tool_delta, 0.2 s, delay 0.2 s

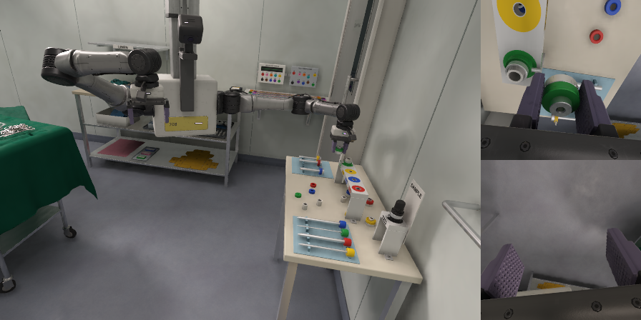R -272 279 850, 0 100 0, -94 0 -33, 94. L 482 464 1151, 0 100 0, -99 0 16, 37. Base. Camera 1464, 3 43 90, 100 -7 0

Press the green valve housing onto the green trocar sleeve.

R500500501 L484443506500500500463 B500500500
